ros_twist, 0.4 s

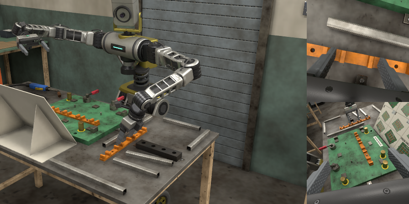R 437 -270 304, 2 91 -42, 100 -2 0, 110. L 426 398 38, 8 -41 -91, -98 -20 0, 80. Base. Camera 1321 1393 726, -68 -63 -36, -69 73 2

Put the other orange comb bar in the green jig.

right_twist: {linear: {x: 0.000, y: 0.000, z: 0.000}, angular: {x: 0.00, y: 0.00, z: 0.00}}
right_gripper: {position: 0.110}
left_twist: {linear: {x: 0.000, y: 0.000, z: -0.025}, angular: {x: 0.00, y: 0.00, z: 0.00}}
left_gripper: {position: 0.080}
cmd_vel: {linear: {x: 0.000, y: 0.000}, angular: {z: 0.000}}
